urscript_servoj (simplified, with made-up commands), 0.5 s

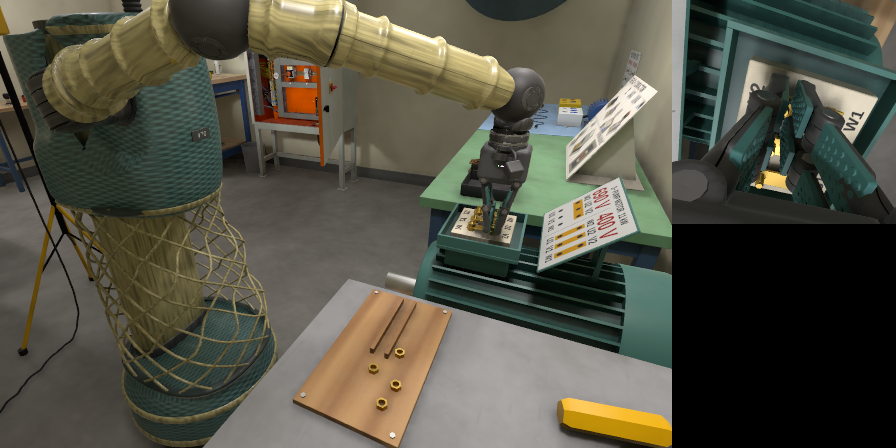R joints 108 10 54 61 123 72 132, 943 -11 88, 0 -1 -100, -100 2 0, 6. Torso joints 579. Base. Camera 978 -737 420, -41 79 -44, 89 45 -3
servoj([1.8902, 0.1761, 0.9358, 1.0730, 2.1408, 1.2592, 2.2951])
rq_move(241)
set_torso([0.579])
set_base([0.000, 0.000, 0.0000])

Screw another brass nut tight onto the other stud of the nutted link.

servoj([1.8851, 0.1798, 0.9480, 1.0715, 2.1301, 1.2658, 2.2054])
rq_move(214)
